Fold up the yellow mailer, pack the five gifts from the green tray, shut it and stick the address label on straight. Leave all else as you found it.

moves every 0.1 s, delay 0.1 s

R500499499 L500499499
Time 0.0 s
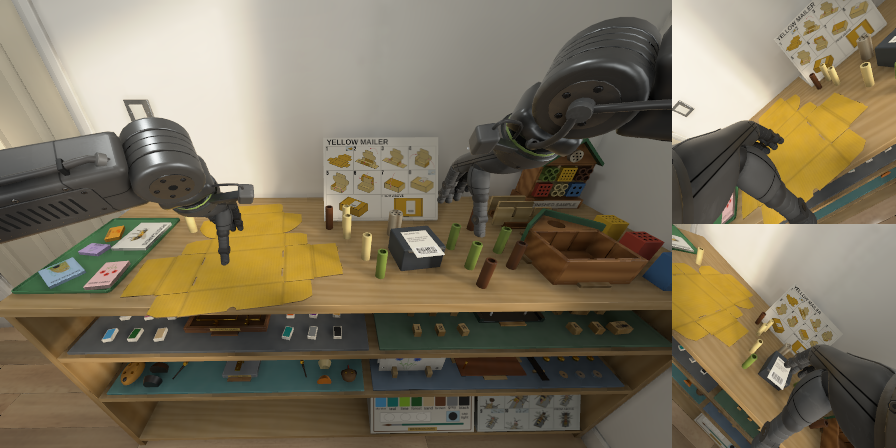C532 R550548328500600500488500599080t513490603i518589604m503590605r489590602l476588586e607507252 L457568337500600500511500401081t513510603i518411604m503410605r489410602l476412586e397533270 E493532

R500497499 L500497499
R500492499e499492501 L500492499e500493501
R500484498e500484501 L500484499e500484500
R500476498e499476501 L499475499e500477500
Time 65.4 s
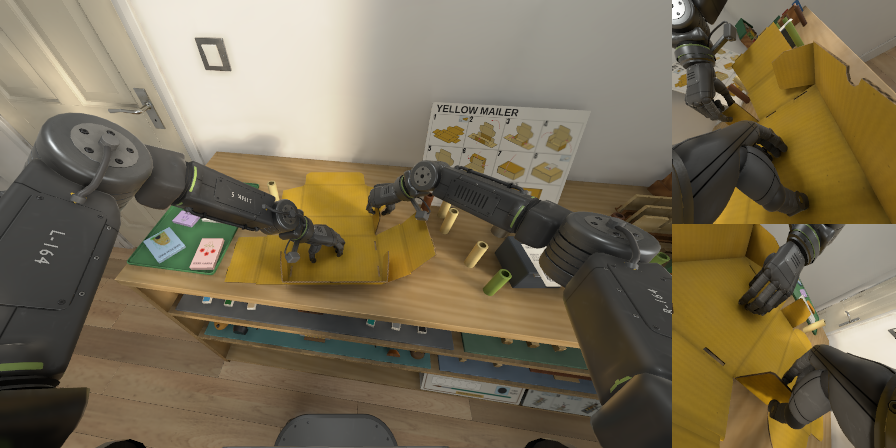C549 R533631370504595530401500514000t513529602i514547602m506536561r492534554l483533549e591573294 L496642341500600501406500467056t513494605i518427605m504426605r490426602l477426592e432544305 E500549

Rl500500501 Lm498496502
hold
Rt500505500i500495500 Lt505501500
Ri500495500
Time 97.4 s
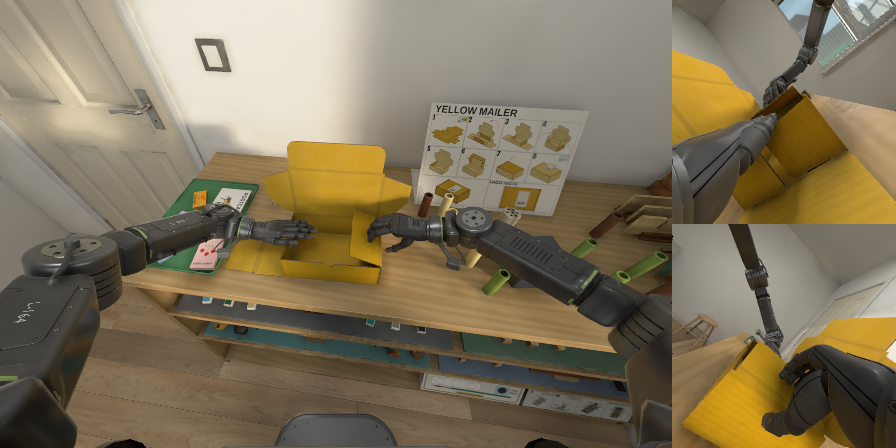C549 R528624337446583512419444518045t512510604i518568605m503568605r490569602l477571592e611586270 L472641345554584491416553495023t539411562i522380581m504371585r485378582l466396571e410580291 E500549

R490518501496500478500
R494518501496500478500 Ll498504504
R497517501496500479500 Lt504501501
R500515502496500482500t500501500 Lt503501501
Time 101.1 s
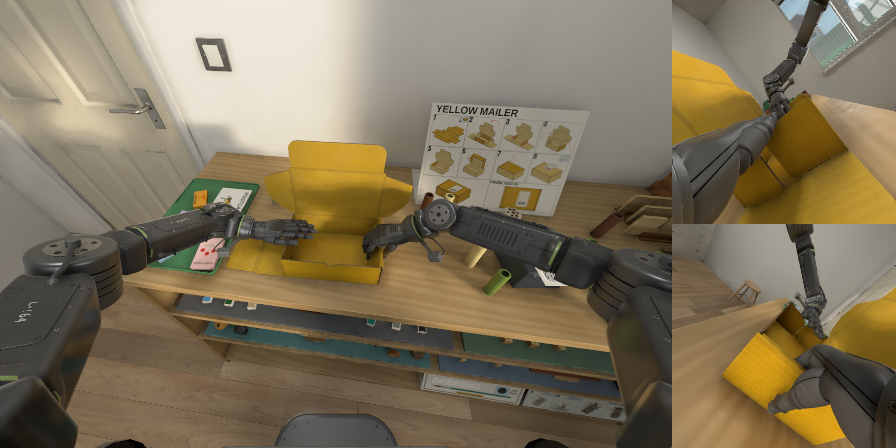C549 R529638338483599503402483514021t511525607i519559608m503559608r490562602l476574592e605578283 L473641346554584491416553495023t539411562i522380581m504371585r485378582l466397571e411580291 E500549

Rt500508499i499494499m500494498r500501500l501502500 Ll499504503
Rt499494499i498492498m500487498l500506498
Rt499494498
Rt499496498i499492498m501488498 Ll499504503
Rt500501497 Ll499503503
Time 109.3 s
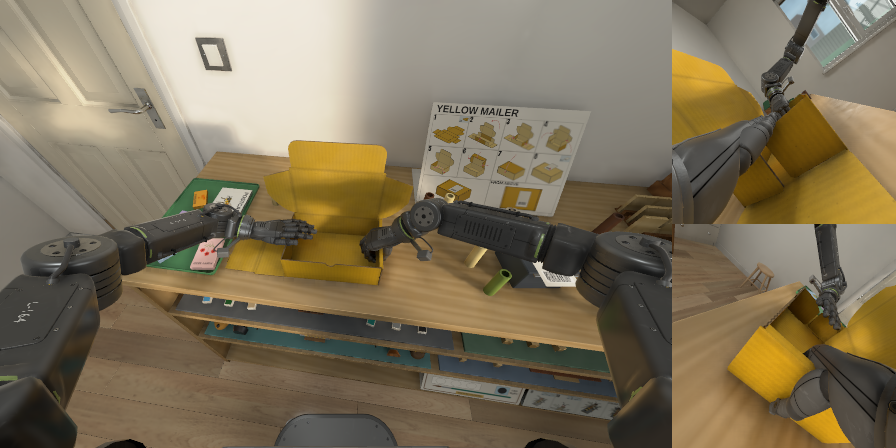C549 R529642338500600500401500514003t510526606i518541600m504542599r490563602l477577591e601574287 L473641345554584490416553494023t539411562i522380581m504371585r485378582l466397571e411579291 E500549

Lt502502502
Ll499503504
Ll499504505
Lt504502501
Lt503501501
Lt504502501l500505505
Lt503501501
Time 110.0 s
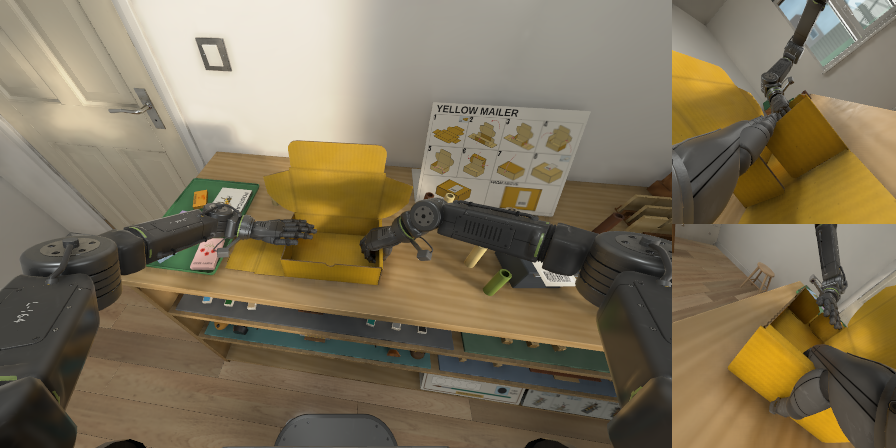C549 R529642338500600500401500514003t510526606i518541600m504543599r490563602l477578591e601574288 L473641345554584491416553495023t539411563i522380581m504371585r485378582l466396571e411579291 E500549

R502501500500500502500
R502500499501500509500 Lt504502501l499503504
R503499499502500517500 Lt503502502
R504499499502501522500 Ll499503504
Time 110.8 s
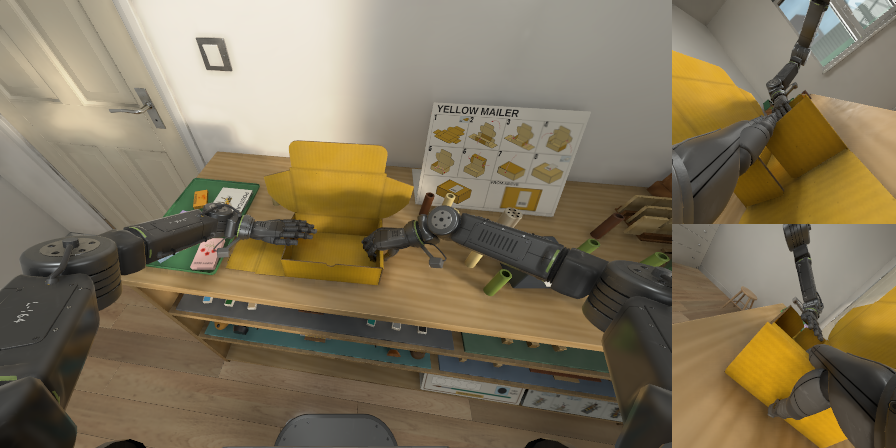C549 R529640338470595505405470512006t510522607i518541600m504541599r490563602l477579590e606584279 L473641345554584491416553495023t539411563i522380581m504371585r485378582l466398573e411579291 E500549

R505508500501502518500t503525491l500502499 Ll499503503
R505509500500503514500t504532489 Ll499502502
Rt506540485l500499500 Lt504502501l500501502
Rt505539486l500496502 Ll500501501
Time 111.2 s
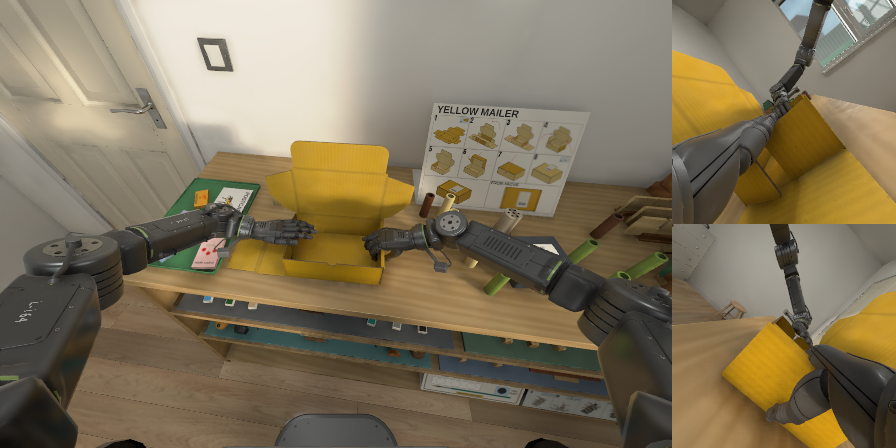C549 R529640339461592507409460511008t510518606i518539599m504539598r490563602l477583589e606587277 L473641346554584491416554495022t538410562i522380581m504371585r485378582l466398573e412580292 E500549

Rl499494502 Lt505502501
Lt505502501
hold
R503506500497502499500
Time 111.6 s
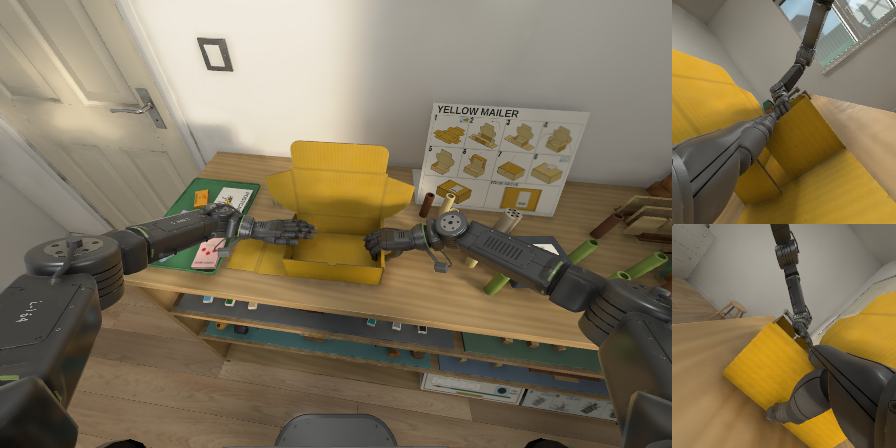C549 R529640339461592507409460511008t510519606i518539599m504540598r490563602l476580589e606588277 L473641346554584490416553494022t538410562i522380581m504371585r485378582l467397572e413580292 E500549

R500499500495502482500e500473518
R500497501494502477500
R500500501496503484500t502522495l504494502 Lt504502502l499502502
R501503500t504531490l503496502
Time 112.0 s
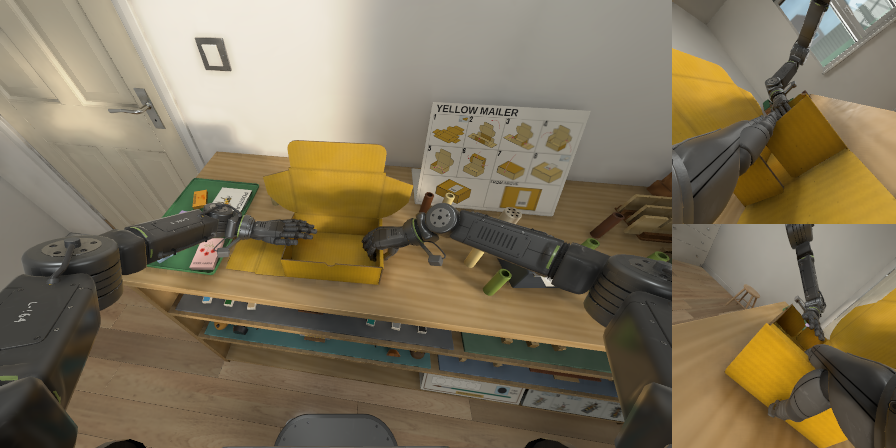C549 R529640338481598503403481513005t510523606i518540599m504541598r490563602l476577590e605580281 L473641345554584490416553494023t540411561i522380581m504371585r485378582l468397571e411579291 E500549

Rt506537486l502500500
Rl499505499 Lt502502503l498502503
Rt506538485l499505498
hold
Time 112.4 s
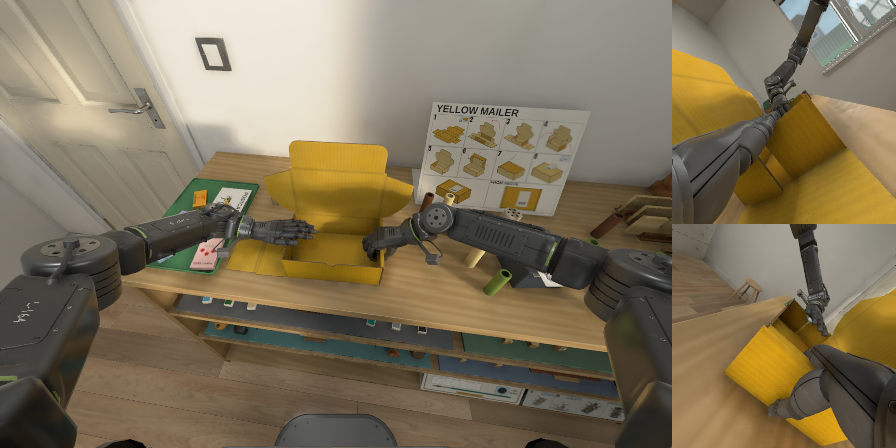C549 R529641338484599503402484514005t510523606i518540599m504541598r490563602l478577591e604578283 L473641345554584491416553495023t540411562i522380581m504371585r485378582l467395570e411579291 E500549

Lt502502502
Ll498505505
R501502499500500500500
R501503499500500503500
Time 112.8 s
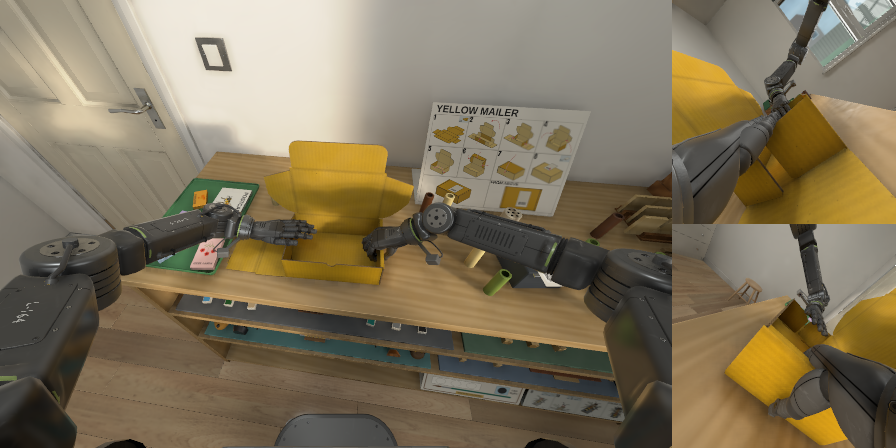C549 R529641338484599503402484514005t510523607i518540599m504541598r490563602l477577591e604578283 L473641345554584491416553495023t540411562i522380581m504371585r485378582l466397572e411579291 E500549

R502503499501500510500 Ll498502502
R503504499502500516500
R503505499502500519500
R503506499502500519500t501515496 Ll499502502
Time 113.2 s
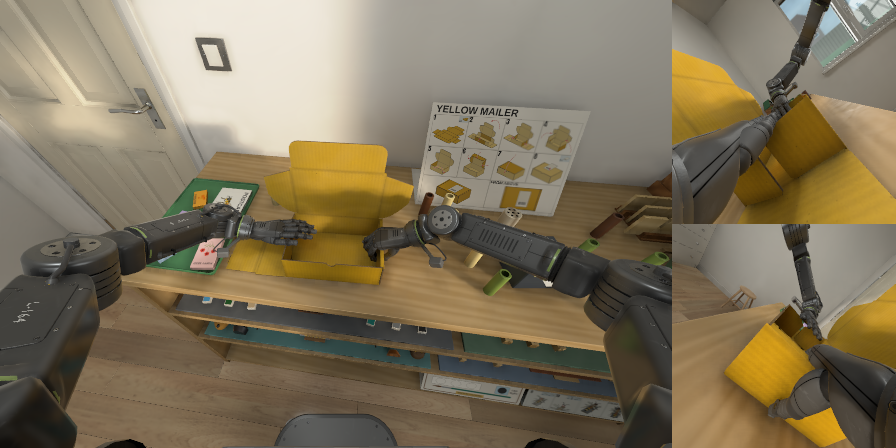C549 R529640338473596504405473514006t510522607i518540599m504541598r490563602l477578590e605581281 L473641345554584490416553494023t539411562i522380581m504371585r485378582l466397572e411580291 E500549

R503508499502501517500t504525491l499503499
R504509499501502514500t505532490l498502499
R504510499500502510500t507540486
Rt507539486l499497501 Ll500502502
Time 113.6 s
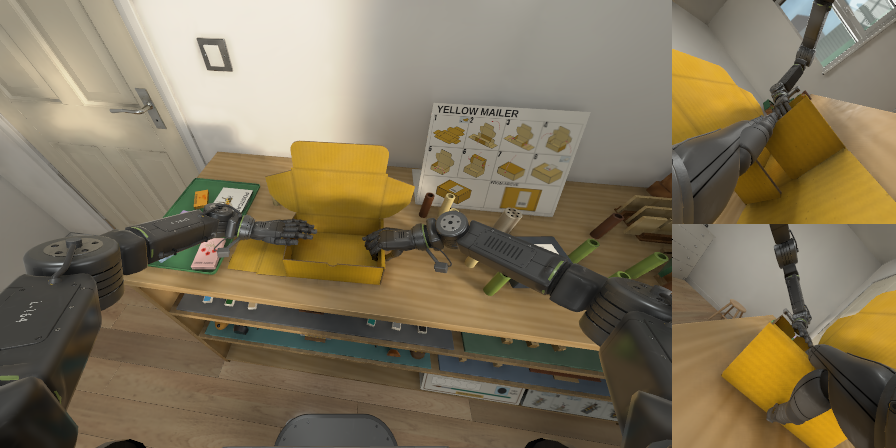C549 R529640339460592507409460511008t509518606i518539599m504539598r490563602l476584588e606587277 L473641346554584490416553494023t539411562i522380581m504371585r485378582l466397572e412580292 E500549

Rt506540485l500495502
hold
hold
R502508500497503501500
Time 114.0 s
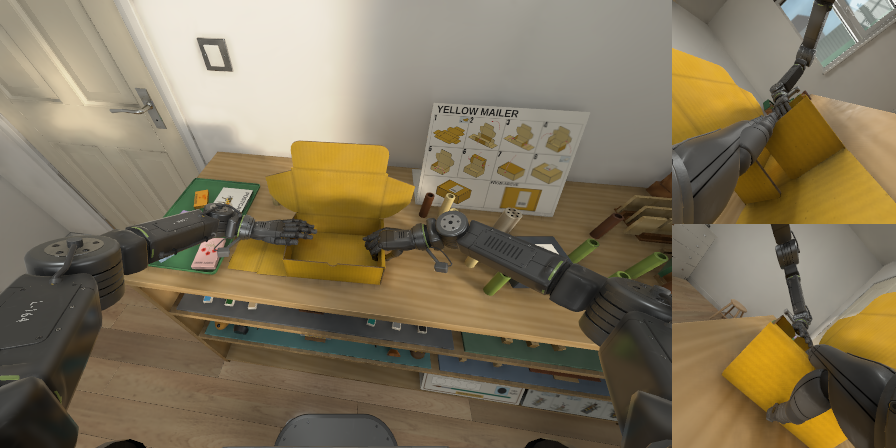C549 R529640339461592507409461510008t510518606i518539599m504539598r490563602l476581589e606587277 L473641346554584490416553494022t539410562i522380581m504371585r485378582l466397572e413580292 E500549

R501506500496503495500e500492506
R500505500496503490500
R500504500496502487500t501518497l500497501 Ll500502503
R499505500496502486500t504528492l500499500
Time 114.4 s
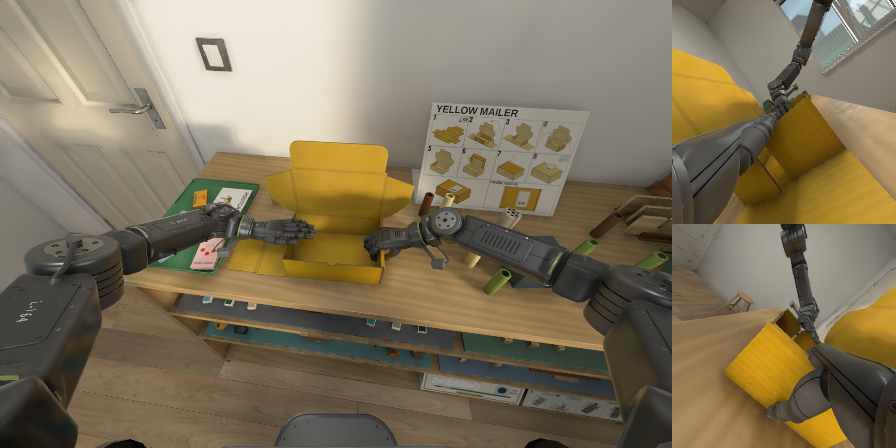C549 R529640338475597505404474513006t510522606i518540599m504541598r490563602l476576591e605581281 L473641345554584490416553494023t539411562i522380581m504371585r485378582l467397571e411580291 E500549

R499505500496501485500t506536487l500502499 Lt504503503
R500505500497501486500l500502499
R500505500497501487500t506537487 Ll499503504
R501505500498501491500t506537486 Ll498503503
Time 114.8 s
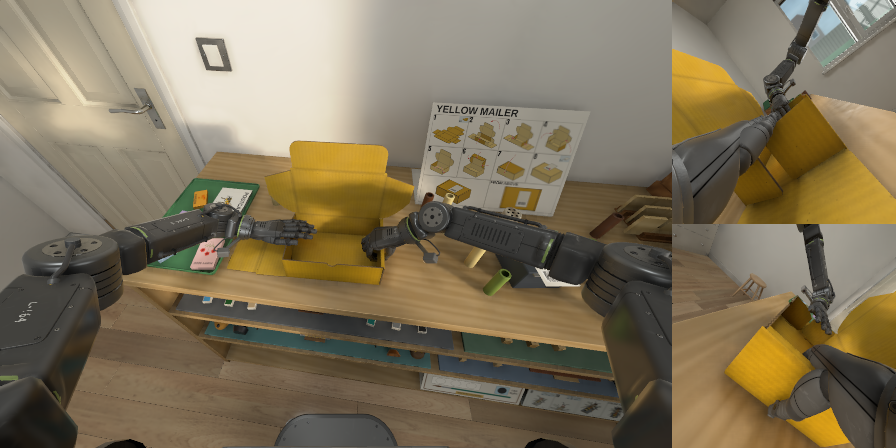C549 R529641338493600502401493514004t510522606i518539598m504540596r490563602l477574592e603576286 L473641345554584490416553494023t540411562i522380581m504371585r485378582l467396571e411580291 E500549

Lt503502502
hold
Ll498504504
Ll498503503
R502504500500500502500t501510498i499492496m500491494l500501500 Lt503501500
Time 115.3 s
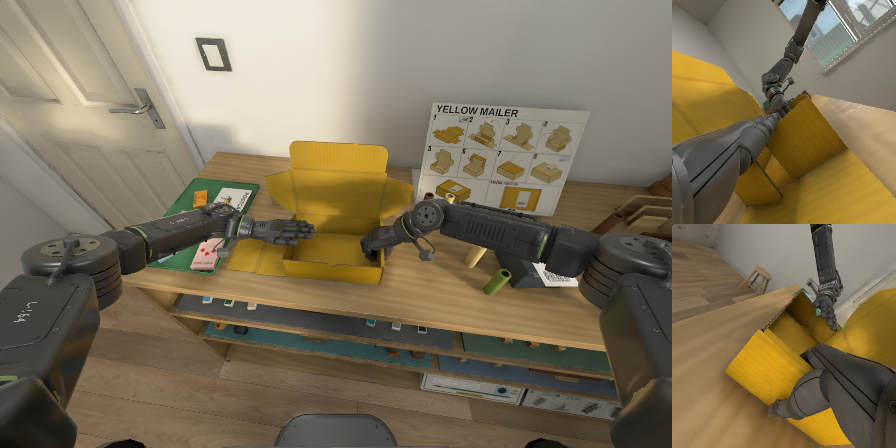C549 R529641338497600501401497514004t510523607i518539598m504540596r490563602l477573592e602575287 L473641346554584491416553495024t539411563i522380581m504371585r485378582l467397572e411579291 E500549

R505503499500499508500t500503499i500497498m500497498 Ll499502502
R508501498501499513500t500499500i500501500m500501500
R509499498501499511500r500502500l500501500 Lt503501500l499502501
R507497499501500507500t500499500i500501500m500502500r500503500l500502499e507501493
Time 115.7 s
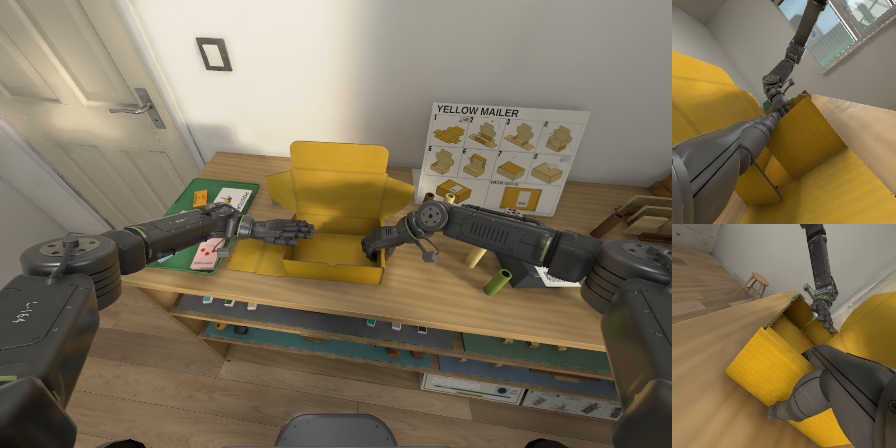C549 R530641338487599502402487513008t510521606i519541599m504542597r490563602l477574592e605578283 L473641345554584491416554495023t540411563i522380581m504371585r485378582l467397572e411579291 E500549

R504494499t500498500i500500499r500504500l500503499e504496498
R503491500t501495499i501505502m500505502r500506500l500506498 Ll499502501
R502485499500500500500t502491498i500518504m500515505r500511500l500507497 Ll498502501
R502479500t502489498i501529505m500524506r500514500l500510495 Ll498502500
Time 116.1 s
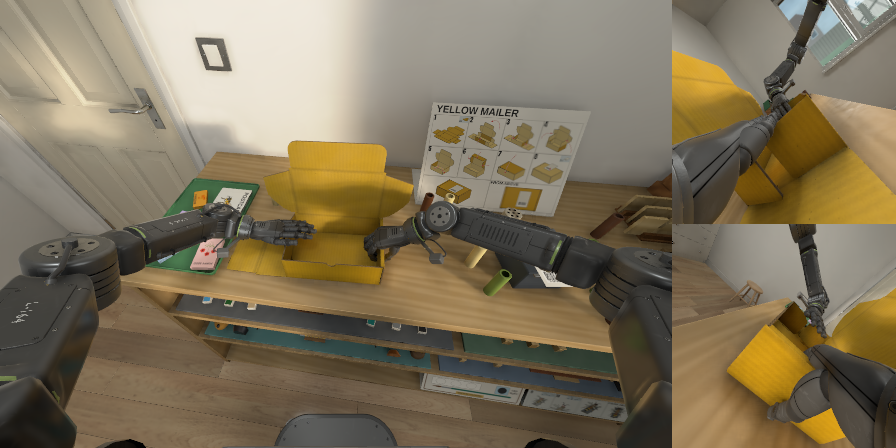C549 R530639338484599502402483513017t510518606i519547601m504548599r490568602l477578591e606576282 L473641345554584492416554495023t539411562i522380581m504371585r485378582l467397572e411579291 E500549

R501469500t502487499i499529503m500526505r500516500 Ll498502500
R499461501t501491499i498516501m499517502r500509500l499506497 Ll499502500
R499455500t501495500i498504500m499506500l499506497 Ll499501499
R495455501499500499500i499497500m500499500r500498500 Ll499501499
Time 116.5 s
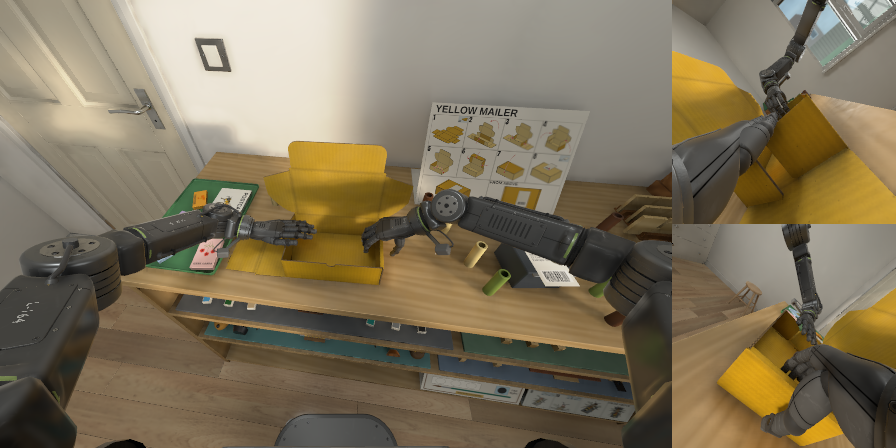C549 R530627338484599503402483513058t512506604i518577605m504575605r490584602l477584588e608571282 L472641345554584491416553495023t539411562i522380581m504371585r485378582l467397572e411580291 E500549

R476469503498502493500i500496500m500498500r500497500e488478518 Ll498501499
R455489505498504488500t500501500r500496500e468478534 Ll498501499
R448516506498504487500r500496500l500499500e459489536 Ll498500497
R455536505499503490500r500496500l500498501e459504529
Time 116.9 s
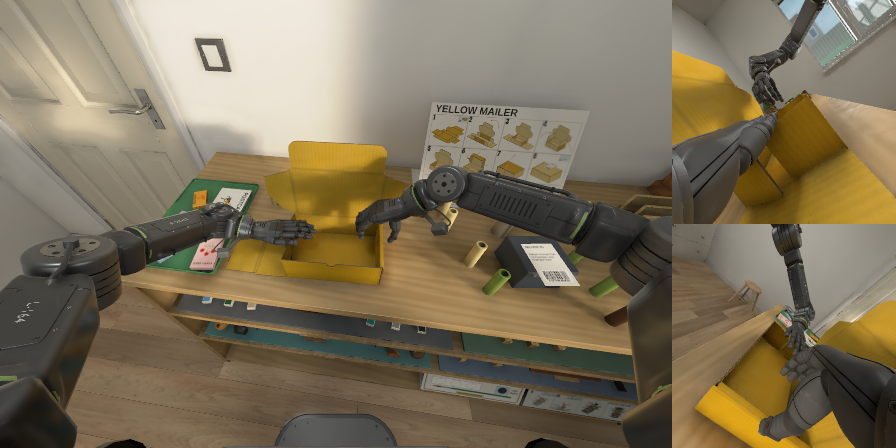C549 R521618339493600501402493516056t513505605i518573605m503573605r490581602l477588586e600564291 L472641345554584491416553495023t539411562i522380581m504371585r485378582l466395570e410579291 E500549

R472552502499502494500r500495500l500498501e468522516 Ll498500497
R486558500r500495500l500498501e477528507 Ll499500498
R495549499r500496500l500497502
R499534499 Ll500501502
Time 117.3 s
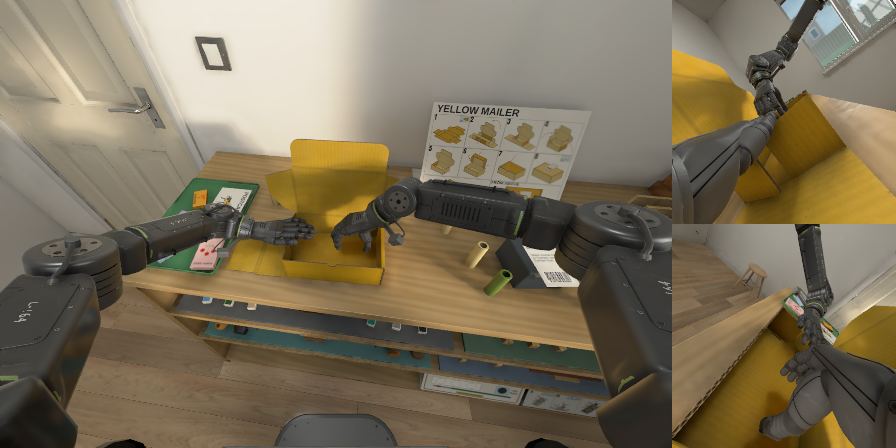C549 R512635339500600499402500518055t513506605i518573605m503573605r490575602l477585587e591571295 L473641345554584489416553494022t539410560i522380581m504371585r485378582l465395566e411580290 E500549

R500520499l500497502 Lt502502504l500501503
R500513499l500496502 Lt503503504l500502503
R500508499l500496502 Lt502503504l500502504
Rl500496502 Lt502503504l500502504
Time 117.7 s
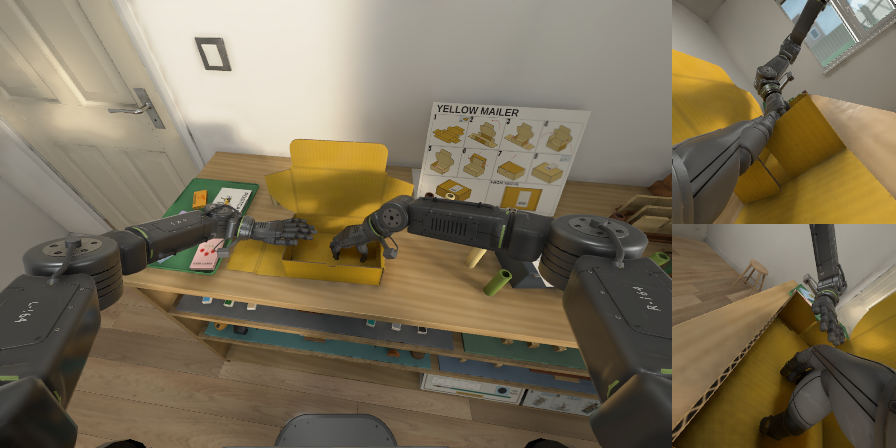C549 R512642339500600500402500518055t512505605i518573605m503573605r490574602l477582589e590574295 L473641345554584489416553494022t539410561i522380581m504371585r485378582l466394567e411580291 E500549

Rl500496502 Ll500502504
Rl500496501
Ri500501500m500501501 Ll499502503
L500504498l499502503
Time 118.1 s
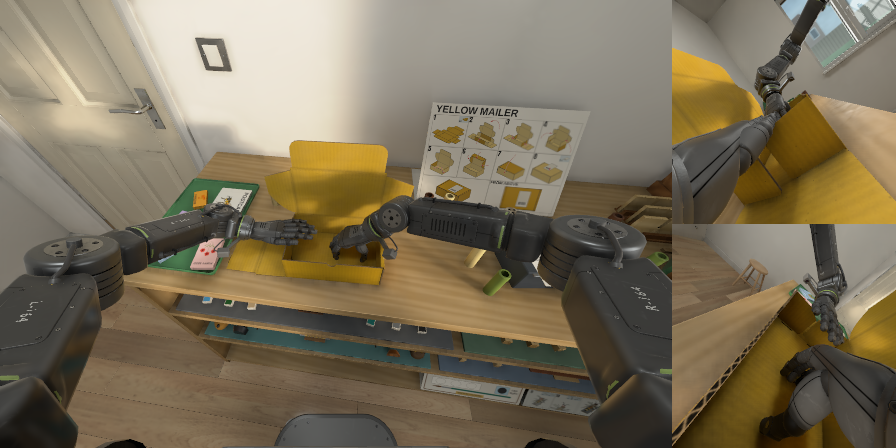C549 R511642340500600500402500519055t512505604i518573605m503573605r490574602l477576591e590574295 L473641345554584489416553494023t538410562i522380581m504371585r485378582l466395569e412580291 E500549

L500485498l499503503
L497463498500499502500l499504504
L484448500502498507500t504501501l500503504
Rm500502501 L469447502503497513500t505500499l501500500
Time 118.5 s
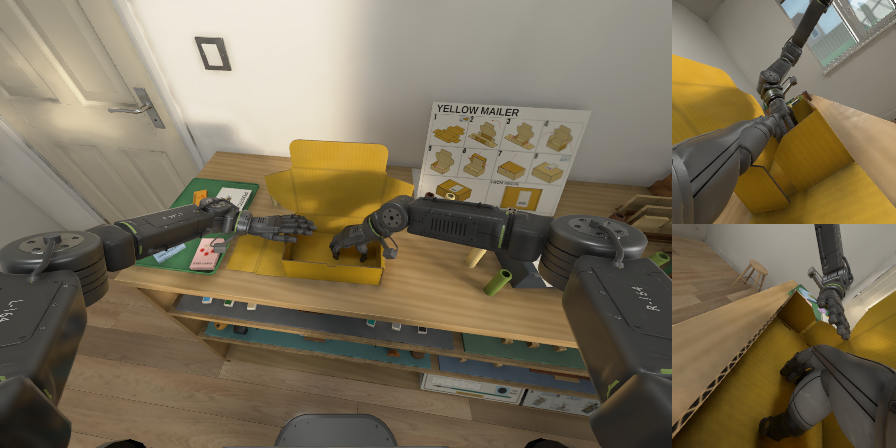C549 R511642339499600500402499518055t513505604i518573605m504572605r490574602l477575591e590574294 L471631344551586491414550493025t541413565i522380581m504371585r485378582l465398573e405572289 E500549

L456454503504496519500t505500498l501499499
Rt500502500 L450460505505496522500
Rm500503501 L446463505505496524500
L448466505505496523500
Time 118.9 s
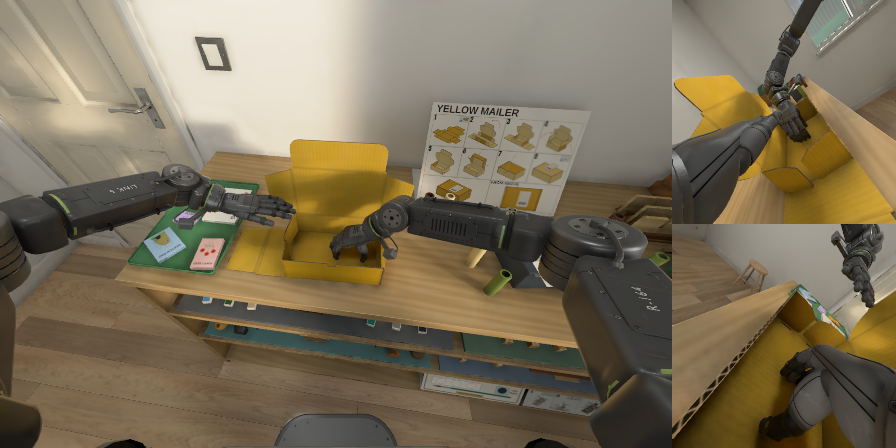C549 R512642340499600500402499518055t513505604i518573605m504572605r490574602l477575591e590574294 L456618346532595497405531492025t546413563i522380581m504371585r485378582l466397572e396559285 E500549

L464476504503497516500
hold
Rm499503502
L500499500500500501500
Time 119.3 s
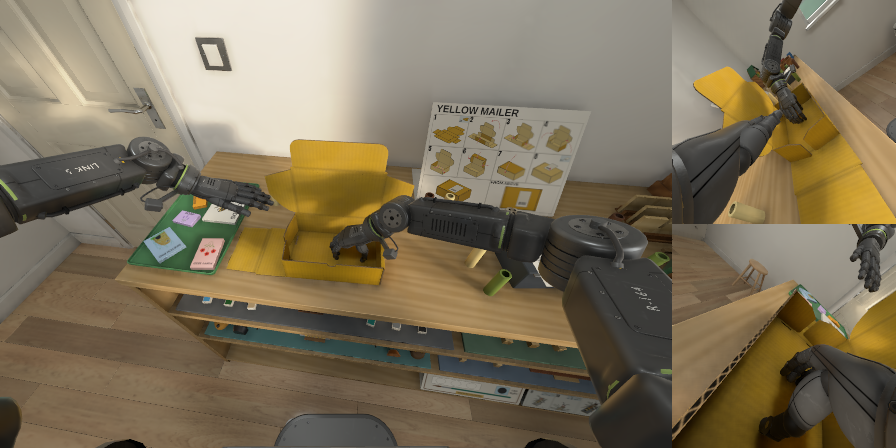C549 R512642340499600500402499518055t513505604i518573605m504572605r490574602l477575591e591574294 L444611348515599502402515489025t546413563i522380581m504371585r485378582l466397572e392549280 E500549

Ri499501501m499504502
hold
Rt500503501i500499500
Lt509507503i499504504m500502502
Rt500503500 Lt519528517i498512513m500511510r501505505l501500501
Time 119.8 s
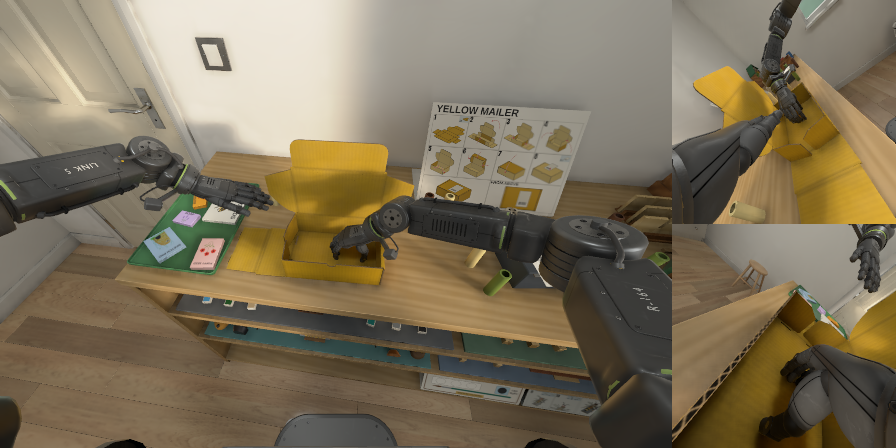C549 R512642340499600500402499518055t513505604i517574606m503572605r490574602l477575591e591574294 L444611348514599502402514489025t546413563i522380581m504371585r485378582l466397572e392549280 E500549

Rm499505501 Lt512553532i496520517m500525517r503514512l503503505
Lt484572538i496526518m500530516r504519515l506509510
Lt451574526m500528510r503520513l508510510
Rm499505501 Li499513506r502515508l507511509
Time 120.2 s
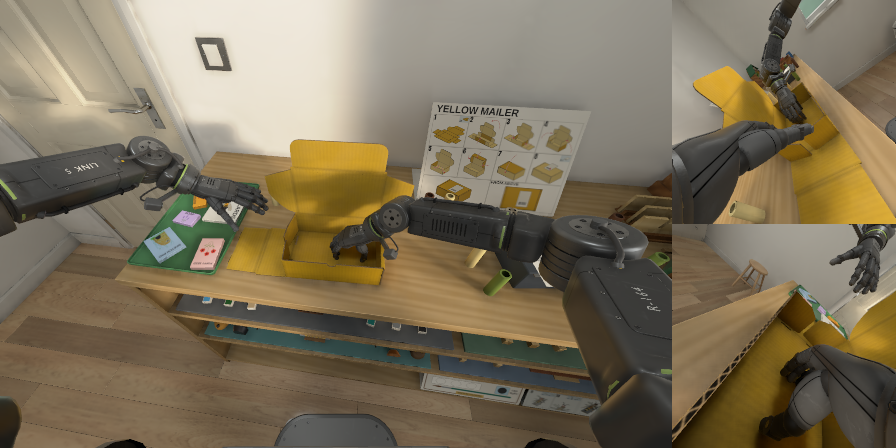C549 R512642340499600500402499518055t513505604i518573605m503572605r490574602l477575591e591574294 L444611348514599502402514489050t561459592i519398598m504393601r487391593l469400576e392549280 E500549

Lt470528499r501513505
Lt489510497l502505503
Rm499506501 Lt496504499
Ll501501501
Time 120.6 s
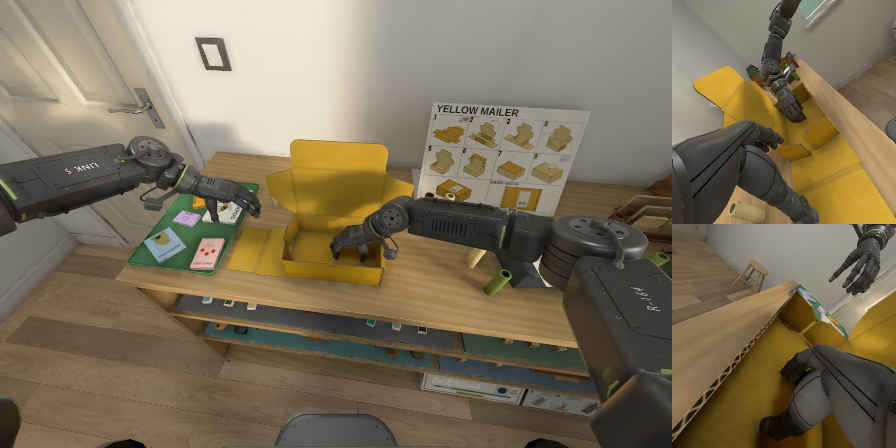C549 R512642340499600500402499518055t513505604i518573605m503573605r490574602l477575591e591574294 L444611348514599502402514489081t514510603i518411604m504410605r489409602l476412585e392549280 E500549

Ll500499500
Rm499506502 Lt499500500
hold
L506501498500500499500t499491501i500508501m500504500r500505500l500503502
L523505491501500496500t500486501i500514501m500510500r500511500l501507504
